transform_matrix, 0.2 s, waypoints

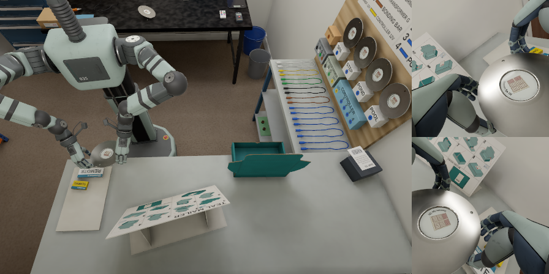R 428 -70 971, -3 28 -96, 99 12 0, 45, tips 3 9 104, 17 69 106, 3 64 105, -11 60 102. L 423 62 969, -2 -28 -96, -99 10 -1, 60, tips 3 -2 103, 17 -75 105, 4 -74 105, -10 -69 102. Base. Camera 908 389 1874, -50 8 -86, 16 99 0
right matrix: -0.113 0.993 -0.032 0.428 0.952 0.118 0.281 -0.070 0.283 0.001 -0.959 0.971; gripper: 0.045; thumb: 0.003 0.009 0.104; index: 0.017 0.069 0.106; middle: 0.003 0.064 0.105; ring: -0.011 0.060 0.102
left matrix: -0.099 -0.995 -0.017 0.423 -0.954 0.099 -0.282 0.062 0.282 -0.011 -0.959 0.969; gripper: 0.060; thumb: 0.003 -0.002 0.103; index: 0.017 -0.075 0.105; middle: 0.004 -0.074 0.105; ring: -0.010 -0.069 0.102
base: 0.000 0.000 0.000

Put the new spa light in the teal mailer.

right matrix: -0.110 0.993 -0.032 0.428 0.951 0.114 0.288 -0.066 0.290 0.001 -0.957 0.972; gripper: 0.030; thumb: 0.013 0.014 0.105; index: 0.018 0.066 0.106; ring: -0.011 0.060 0.103
left matrix: -0.094 -0.995 -0.017 0.424 -0.952 0.094 -0.290 0.059 0.290 -0.011 -0.957 0.971; gripper: 0.057; thumb: 0.013 -0.005 0.104; index: 0.018 -0.075 0.105
base: 0.002 0.049 -0.010
